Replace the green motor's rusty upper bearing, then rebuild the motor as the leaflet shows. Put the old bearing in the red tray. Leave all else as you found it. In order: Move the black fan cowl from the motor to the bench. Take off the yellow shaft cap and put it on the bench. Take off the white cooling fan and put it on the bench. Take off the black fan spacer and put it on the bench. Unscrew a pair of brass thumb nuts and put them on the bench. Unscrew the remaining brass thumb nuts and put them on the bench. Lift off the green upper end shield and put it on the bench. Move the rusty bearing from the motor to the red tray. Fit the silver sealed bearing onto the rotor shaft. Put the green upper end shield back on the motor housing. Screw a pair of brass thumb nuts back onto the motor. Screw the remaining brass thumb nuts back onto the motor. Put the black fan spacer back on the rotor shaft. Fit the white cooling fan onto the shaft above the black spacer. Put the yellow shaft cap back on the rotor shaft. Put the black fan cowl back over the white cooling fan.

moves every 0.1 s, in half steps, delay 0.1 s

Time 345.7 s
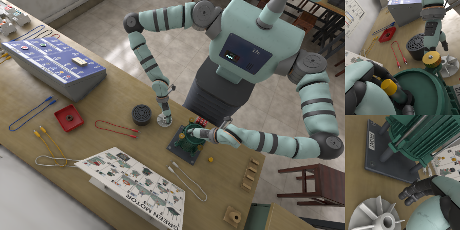C563 R519707349499600500535500406066t513500605i520579606m505579606e474624421 L552676315503597522600500490012t515477590i514443591m505462554e643612288

R499524503502500499500t500510500i500490500m500490500 Lt500500499i500501500
R499520503t500510500i500489500m500489500 Lt500501500i500499500
R504512502t500510500i500489500m500488500 Lt500502500i500498500
R503506501t500509500i500488500m500487500 L504486502t500503500i500498499
Rt500510500i500488500m500487500 L504472502t500503500i500497500
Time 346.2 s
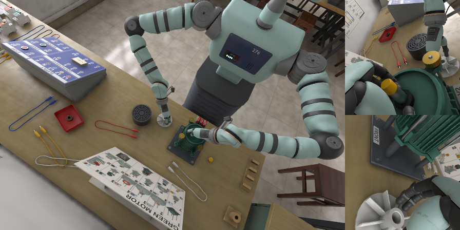C563 R519712350500600500535500406042t513510605i520565606m505565606e474627420 L552675315503597522600500490015t515479590i514441591m505462554e643612288

Ri500494500m500494500 L501458502t499507501i499493500m500501503
Rt500510499i500494499m500497499 L500448500i499494500m500500505
Rt500501499i499497499m500497498 L501442502t499505500m500501506
Rt500504499i499496499m500495498 L504442500i500499500m500500505
Rt501505499i499495499m500494498 L520450490498496501500
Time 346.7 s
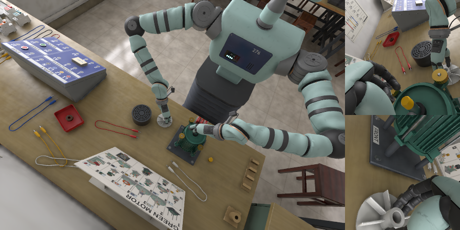C563 R519712349500600501535501406026t512517604i520557605m505556605e474627420 L552663314502597522600500490025t514486591i513434591m505463560e644605288

L540460478496494500500m500500502
R502498503t501507499i500495499m500495499 L560478464494492501500e563474504
R502496503i500495499m500495499 L573494454493490500500
R501486502t500506499 L576514452493488500500
R503472501 L572532457493488500500
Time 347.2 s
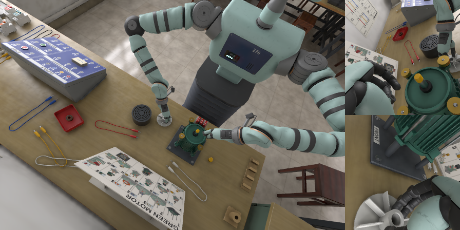C563 R519712350500600501535501406020t513520604i520553605m505552605e474627420 L566657305500599517600500498026t514487590i513434591m505464562e658598289

R503458501t500507499m500496499 L558552465493488500500
R502444499 L546570472493488497500
R502428499500502500500e490446499 L536580478492490498500
R503414498499504498500e491436501 L527584486492490498500
R506406494 L520586490493488500500
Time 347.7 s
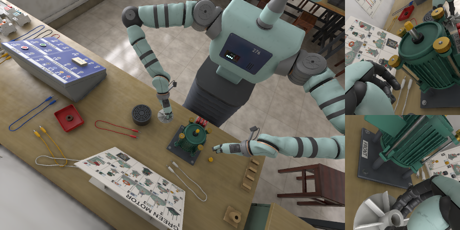C563 R519697349500600500534500406019t513520604i520552605m506552605e472618421 L580675296499599510600500509026t514487590i513434591m505464562e672604292

R509400492500502500500 L515588493491488501500
R514398489500504500500 L511590498490488499500
R518400484500504500500 L509586499492488498500
R525404476 L504578500493490500500
R530408468502504499500 L503566501493492500500
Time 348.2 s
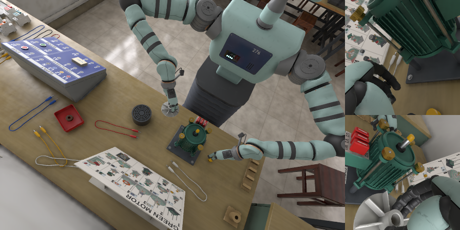C563 R523670346500600499531500405019t513520604i520552605m506552605e472600421 L583700294500600504598500520026t514487590i513434591m505464562e672622294

R539416460 L501550502495492499500
R547428450500504500500 L501534502496494500500
R557448440 L501516502
R565468433500502500500e528482404
R565484433500504500500
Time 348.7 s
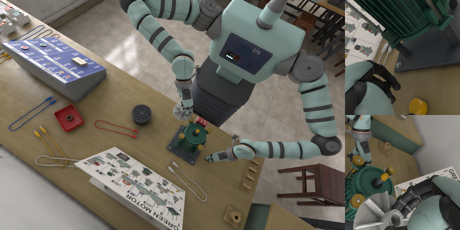C563 R536651332500600501528501404019t513520604i520552605m506552605e475590406 L583711294500600500597500524026t514487590i513434591m505464562e671633297

R561494435t501507498
R553498445497502499500
R544502457497502499500
R528510473497502499500
R515516486
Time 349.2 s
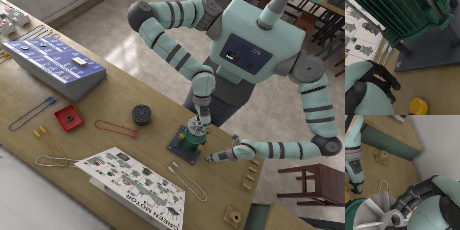C563 R550651316500600501525501403019t513520604i520552605m506552605e486589383 L583711294500600500597500524026t514487590i513434591m505464562e671634297

R504512495
R500502500
R499498503
hold
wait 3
L497496502
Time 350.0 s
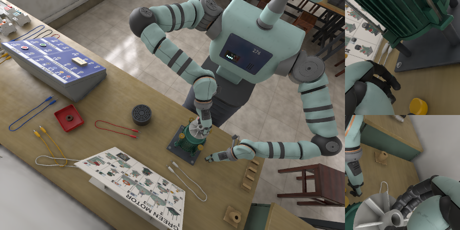C563 R552653314500600500525500403019t513520604i520552605m506552605e487592380 L583711294500600500597500524026t514487590i513434591m505464562e671633297

hold
hold
hold
R500508500
R499516498
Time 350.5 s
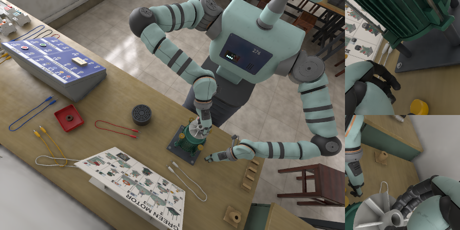C563 R551654314500600500525500403019t513520604i520552605m506552605e487592380 L583711294500600500597500524026t514487590i513434591m505464562e671634297

R498514501
R499508503
R499506503
R499504503
R501504502t501507499m499495498
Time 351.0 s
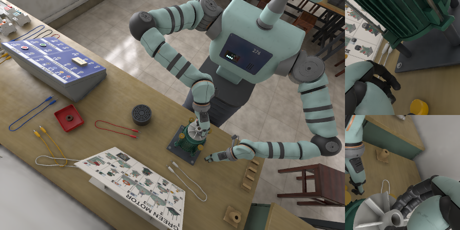C563 R551658314500600500525500403019t513520604i520552605m506552605e487595379 L583711294500600500597500524026t514487590i513434591m505464562e671634297

R501506502
L501498502
hold
hold
hold
hold
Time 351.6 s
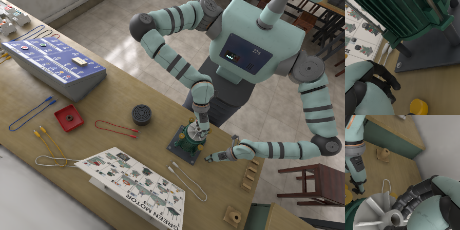C563 R551659314500600500525500403019t514520604i520552605m505551605e487596379 L583711294500600500597500524026t514487590i513434591m505464562e671634297

hold
R500496504
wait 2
R499506503
R501514502
R501516502
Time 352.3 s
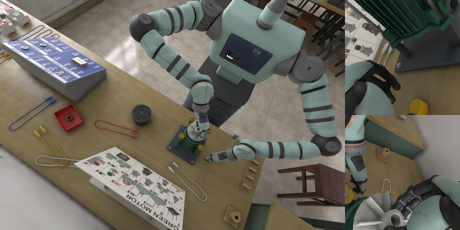C563 R551660314500600500525500403019t514520604i520552605m505551605e487596379 L583711294500600500597500524026t514487590i513434591m505464562e671634297

R499518503t499507499
R499518503
R499516503
R500512504
R499508503
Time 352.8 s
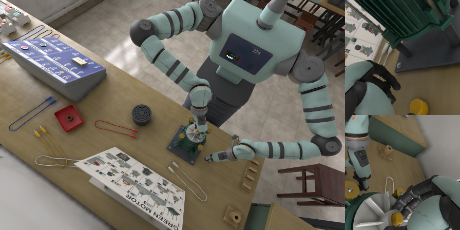C563 R551666314500600500525500403019t513520604i520552605m505551605e487600378 L583711294500600500597500524026t514487590i513434591m505464562e671634297

R499504503
hold
hold
Lt500500501i500499502
Lt500503506i500495508m499499508
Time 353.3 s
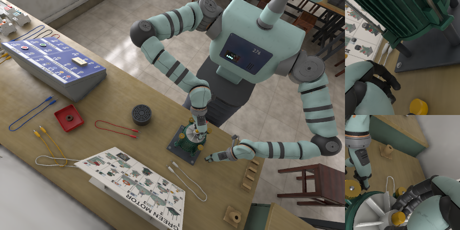C563 R551666314500600500525500403019t513520604i520552605m505551605e487601378 L583711294500600500597500524026t514487590i513434591m505464562e671634297

Lt502510512i502487513m499493526
Lt500518512i503484511m499471539
Lt500519506i505484504m501453532
Lt499513501i503491500m501459516
Lt499507499i504496499m501472503
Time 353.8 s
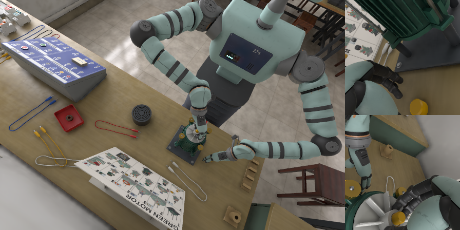C563 R551666314500600500525500403019t513520604i520552605m505551605e487601378 L583711294500600500597500524072t514506604i517414605m505429605e671634297

Lt499503500
Li502499500
hold
Rt499505499i499498500m500497499 Lt500492501i500507501m500503500
Rt500502500i500499500m500499500 L499498503t500488501i500514501m500509500
Rt500499500i500501500m500501500 L499500503t500487501i500515501m500512500
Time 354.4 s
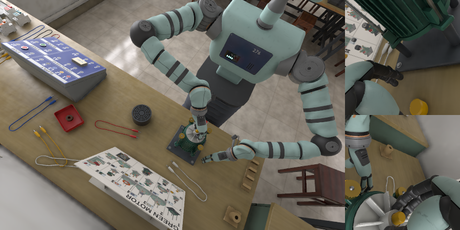C563 R551666314500600500525500403019t513520604i520552605m505551605e487601378 L583711294500600500597500524081t513509604i520413605m505411605e671634297

Rt500498500m500501500 L501504502t500488500i500513500m500512500
R499498503t500498500i500502500m500502500 L501508502t500488500i500513500m500512500
R499490503t500497500i500503500m500503500 L502510503t500487500i500512500m500512500
R499478503t500494500i500508500m500507500 L500512504t500487500i500512500m500512500
R499464505t500490500i500513500m500514500 L499512503t500489500i500512500m500512500
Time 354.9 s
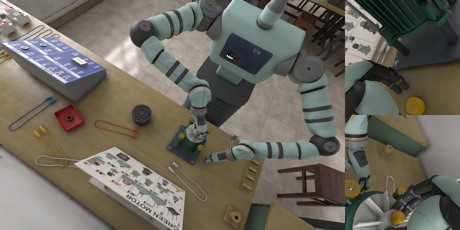C563 R551666314500600500525500403024t513517604i520555605m505554605e487601379 L583713294500600500597500524044t513489605i520435605m505430605e671635297

R492460510t499486500i500517500m500518500 L501508502t500490500i500506500m500512500
R470474520t499484500i500518500m500519500 L501504502t500491500i500506500m500511500
R447490532t500483499i500518500m500519500 Lt500498499m500501499
R432496541t500486499i500515499m500517500 Lt500495498i499506499m500501499
R426498547i500510499 Lt501492497i499506498m500502498
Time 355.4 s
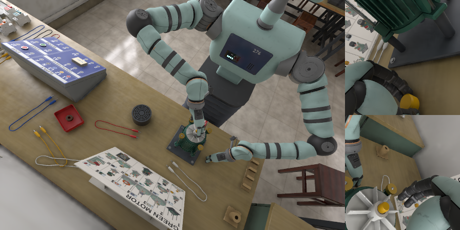C563 R545659318500600500525500403068t513498605i520579606m505578606e482596386 L583716294500600500597500524019t513476605i520446606m505445605e671637298

R426502547 Lt501495499i499504499m500501500
R426504545e476486576 Lm500501500
R428506543 Lt501495499i499505499
R429508545
R427514546 Lm500502500
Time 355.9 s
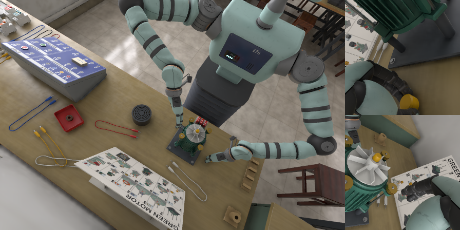C563 R524660330500600500525499403080t513489603i521589604m505589605e474593408 L583716294500600500597500524018t513476604i520447606m505445605e671637298

R428520543 L501494502
R430524542 L501486502
R432528541 L501474502
R436536541 L501460502
R441544538501502502500 L499446503
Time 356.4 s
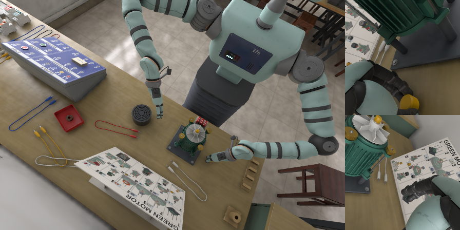C563 R504667342501600500525500403080t513489603i521589604m505589605e472593427 L583713294500600500597500524017t513476604i520447606m505446605e671635298

R445554533 L499432503
R452562529 L498422504t501494499
R463568524 L492412507t501493499i499506499m500502499e500440484
R474570518 L489404509t501492498i499506498
R482564513 L486404511t501491498m500503499
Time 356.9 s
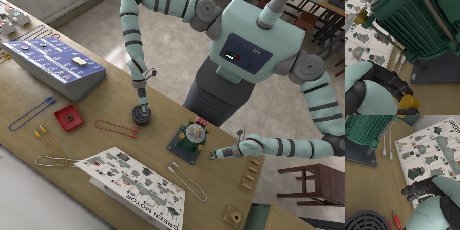C563 R489683350500600500524500403080t513489603i521589604m505589605e472598432 L582694295499600500597501524017t513476604i520448606m505446605e673623294

R491556508 L479404515i499506498
R498542504 L471408522
R501528502 L464412526
R499514503 L454422532
L444434539
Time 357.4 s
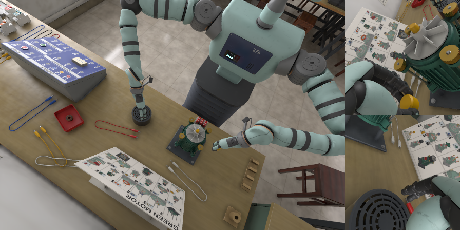C563 R486698352500600500524500403080t513489603i521589604m505589605e472606429 L575668300500600500597500524017t513476604i520448606m505446605e669608291

L437450543
R503496501 L435468544
L441482538
L451492534
L464496526
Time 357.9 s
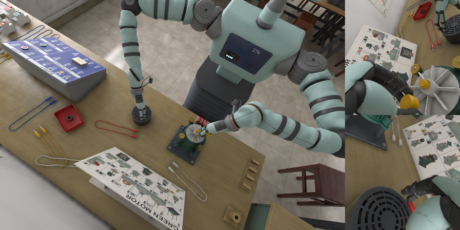C563 R486699352500600500524500403080t513489603i521589604m505589605e472607429 L558657310500600500597500524017t513476604i520448606m505446605e649604288

L476496519
L490498511
hold
hold
L503496501
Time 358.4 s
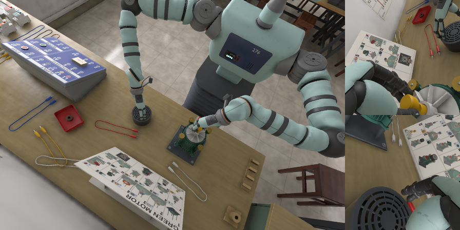C563 R486699352500600500524500403080t513489603i521589604m505589605e472607429 L551657315500600500597500524017t513476604i520448606m505446605e641605288

hold
hold
R504496500 L504498500
R506496499
hold
hold
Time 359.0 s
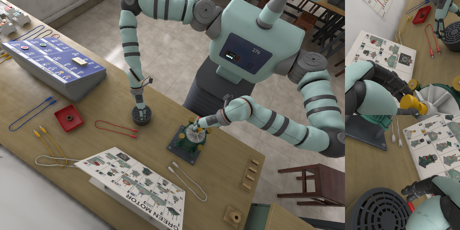C563 R486699352500600500524500403080t513489603i521589604m505589605e472607429 L551657315500600500597500524017t513476604i520448606m505446605e641605288

hold
Lt502492498
L503498501t502489497i499508498m500504498
L503508501t503481494i498512496m499508496
L502520503t504475490i498515494m499510495
L502520503
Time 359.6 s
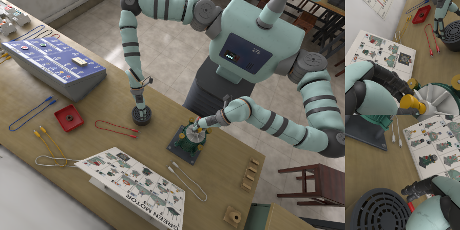C563 R487699352500600500524500403080t513489603i521589604m505589605e472607429 L551659315500600500597500524015t513475604i520448606m505447604e641606288

L503514501t503475490i497515494m500511496
L503514501
L503514501
L503512501
L503510501
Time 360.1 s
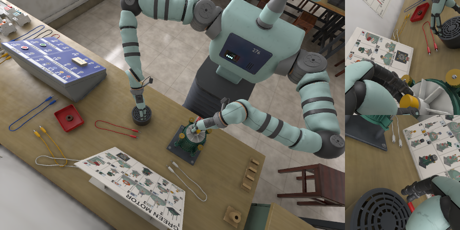C563 R487699352500600500524500403080t513489603i521589604m505589605e472607429 L551663315500600500597500524015t513475604i520449605m504448604e641610288

L503512501
hold
L504510500
hold
L503502501
L503496501
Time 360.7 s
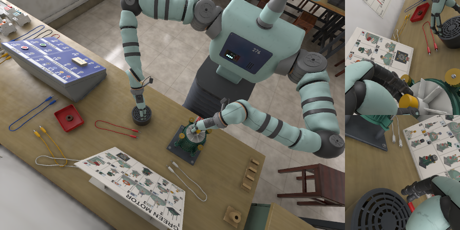C563 R487699352500600500524500403080t513489603i521589604m505589605e472607429 L551664315499600500597501524015t513475604i520449605m504448604e641610288

L503492501
L503490501
L504490502
hold
hold
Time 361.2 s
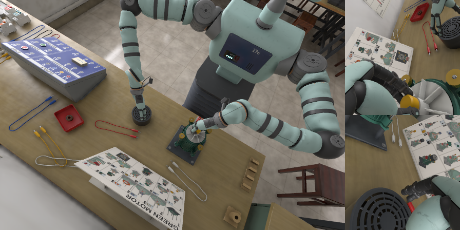C563 R486699352500600500524500403080t513489603i521589604m505589605e472607429 L551663315500600500597500524015t513475604i520449605m504448605e641609288

hold
hold
L503492501
hold
hold
hold
hold
hold
hold
hold
hold
Lt502475490
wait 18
Rt500497499i499504498m500502499
Rt500490495i498512494m500508496 Lt501476490m500511494
Rt499484491i498518489m499515491
Rt499484489i498516488m499518488
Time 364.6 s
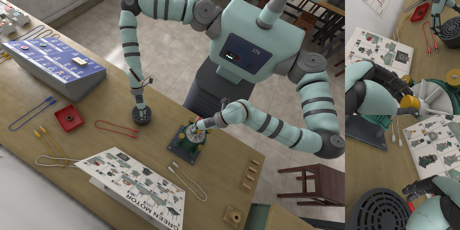C563 R486699352500600500524500403080t513486602i520593602m505592604e472607429 L551663315500600500597500524015t513475604i520449605m504448605e641609288

Rt501489491i499510491m499514489
Rt501494494
hold
Rt500499498
R503500501t500503502i500497502m500496503
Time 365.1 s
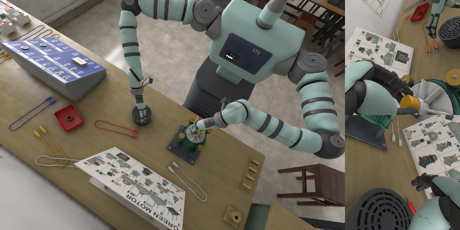C563 R486699352500600500524500403080t513469590i518610590m504611591e472607429 L551663315500600500597500524015t512475604i520449605m504447605e641610288

R502510503t500502501i500498501m500499500
R502520503t500504503i500496502m500498501
R501524502t500500501i500501500
R501524502t500501501i500499501m500499501
R502518503t500504503i500497502m500498502
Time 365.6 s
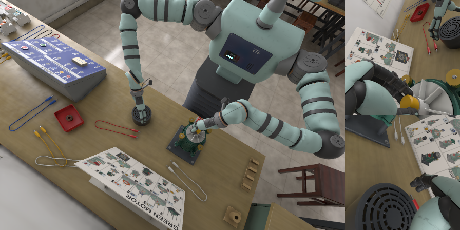C563 R486703352500600500524500403080t513472592i518607592m504609592e472610428 L551663315500600500597500524015t512475604i520449605m504447605e641610288

R504512502t500499499i500499500m500501500
R504506500t500502501i500499501m500499500
Rt500498498i500502499m499500500
R504498502t500501501i500500501m500499501
Rt500504503i500497502m500498501
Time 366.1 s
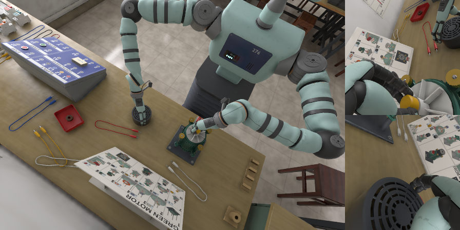C563 R486707352500600500524500403080t513473592i518606593m503608593e472613427 L551663315500600500597500524015t512475604i520449605m504447605e641610288

Rt500505503
Rt500498498i500501499m500500501
Rt500499500i500499501m500498502 Lt502482494i499511496m500508496
Rt500496498i500497503m500497504 L504492502500498500500t500495499i500503499m500502499
Rt500497498m500495504e499492487 Lt500501500i500499500m500499500
Ri500496504m500495504 Lt500501500i499498500m500499500
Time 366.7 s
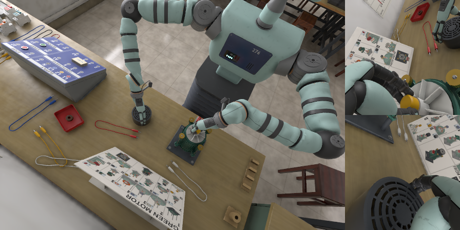C563 R486707352500600500524500403080t513474594i518603595m504605596e472613427 L551663315500600500597500525016t512476604i520449605m504447605e641609288

Ri500500499m500494504 Lt500501500i499498500m500498500
Ri500501499m500495504 L503496501t500502500i499498500m500498500
Rm500494503 L503496501t500505500i500493500m500494500
Ri500499501m500499500 L503492501t501511499i500487499m500488500
Rt500504503i500495503m500498500 L503486501t501513499i500485499m501485500
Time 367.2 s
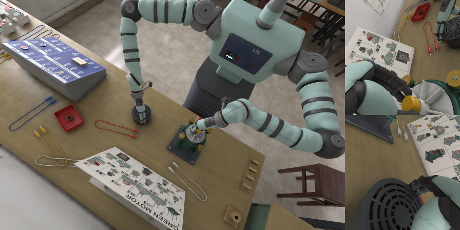C563 R486707352500600500524500403080t513472592i518603596m504597602e472612426 L551662315500600500597500525024t512479605i519444606m505443605e641609288

Rt500509506i500491504m500497500 L503480501t501510500i500490500m501490500
R503496501t500513508i500489504m500494501 L503474501t500505500e502476499
Rt500508504i500495502m500496501 L504468500
Rt499508504i500495503m500494502 L509462499
Rt499509504i500493503m500492502 L513456499
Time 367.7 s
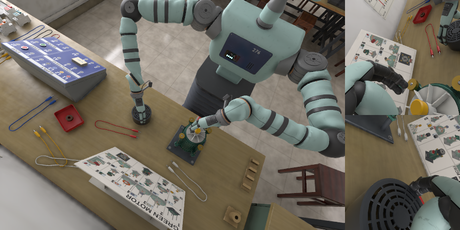C563 R486707352500600500524500403080t513477596i518596599m504595601e472611425 L551657315500600500597500525050t513492604i520430605m505429605e641604288

Rt499508504i499489504m500490503 L519452496
Ri499488505m500489503 L528454492
Rt499508504i499487505 L538458489
R503496501 L543462486
R503492501 L547470485
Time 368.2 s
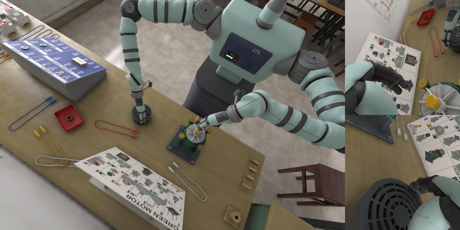C563 R486707352500600500524500403080t514479598i518597600m503595603e472611425 L557645313500600500597501525050t512492604i520430605m505429605e648595288

R503482501 L552476485
R503470501 L553480484
R505456501 L556486485
R507442500t498510503m501491502 L556490485
R507428500 L555492483
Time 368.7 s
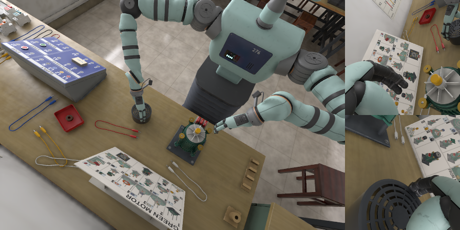C563 R486701352500600500524500403080t514478598i518596600m503594603e471607427 L571640308499600500597501525050t512492604i520430605m505429605e665591291

R510416497 L555494483
R515408493t497507502i500487504m501489502 L553496484
R523404491 L550498486
R528404485 L546498486
R534406482 L539498488
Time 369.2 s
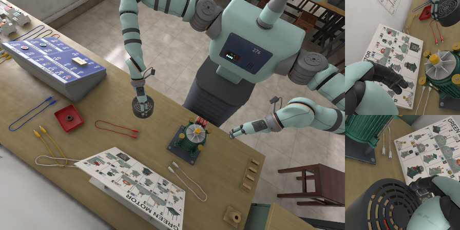C563 R489678351500600500524500403080t514480598i518597600m504595603e473595434 L586639303499600500597501525050t512492604i520430605m505429605e682589298

R542410477 L533496489
R552418473 L528496492
R562428467t497505502i499486505 L523498495
R569438460 L517498497
R575450457
